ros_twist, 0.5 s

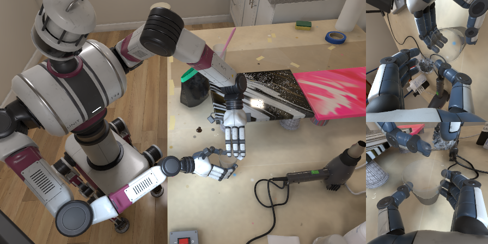R 626 243 66, 51 80 -31, 84 -54 0, 58, tips 0 -40 145, 23 37 147, 0 36 147, -23 35 147. L 650 254 149, 50 -52 -69, -29 66 -70, 35, tips 0 26 145, 23 -23 146, 0 -26 147, -23 -24 146. Camera 855 -186 861, -47 45 -76, 74 67 -6

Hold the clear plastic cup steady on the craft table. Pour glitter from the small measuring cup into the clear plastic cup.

right_twist: {linear: {x: 0.000, y: 0.000, z: 0.000}, angular: {x: 0.00, y: 0.00, z: 0.00}}
right_gripper: {position: 0.044}
right_thumb: {thumb_x: 0.000, thumb_y: 0.000, thumb_z: 0.000}
right_index: {index_x: 0.000, index_y: 0.000, index_z: 0.000}
right_middle: {middle_x: 0.000, middle_y: 0.000, middle_z: 0.000}
right_ring: {ring_x: 0.000, ring_y: 0.000, ring_z: 0.000}
left_twist: {linear: {x: -0.001, y: -0.001, z: -0.001}, angular: {x: 0.00, y: -0.04, z: -0.04}}
left_gripper: {position: 0.020}
left_thumb: {thumb_x: 0.000, thumb_y: 0.000, thumb_z: 0.000}
left_index: {index_x: 0.000, index_y: 0.000, index_z: 0.000}
left_middle: {middle_x: 0.000, middle_y: 0.000, middle_z: 0.000}
left_ring: {ring_x: 0.000, ring_y: 0.000, ring_z: 0.000}
